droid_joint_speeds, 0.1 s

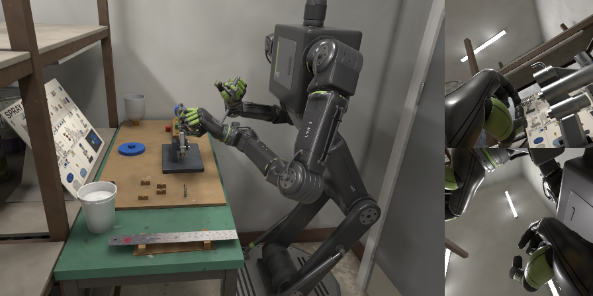R joints -24 13 -10 130 -45 57 -35, 289 -53 306, 64 30 70, -51 85 10, 5, tips 18 33 106, 18 62 108, 7 44 74, -10 40 66, -21 39 59. L joints 21 27 -77 114 -83 -72 99, 431 16 178, 94 -16 -30, -31 -4 -95, 0, tips 17 -36 106, 19 -54 107, 6 -45 64, -10 -42 58, -22 -41 52. Torso joints 454. Base. Camera 479 1005 534, -17 -90 -40, -98 17 4

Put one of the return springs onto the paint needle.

[0.00, 0.00, 0.00, 0.00, 0.00, 0.00, 0.00, 0.95, 0.000, 0.000, 0.000, 0.000, 0.000, 0.000, 0.000, 0.000, 0.000, 0.000, 0.000, 0.000, 0.000, 0.000, 0.000, -0.02, -0.03, -0.01, -0.01, -0.02, -0.01, -0.02, 1.00, 0.000, 0.000, 0.000, 0.000, 0.000, 0.000, 0.000, 0.000, 0.000, 0.000, 0.000, 0.000, 0.000, 0.000, 0.000, 0.000, 0.000, 0.000, 0.00]
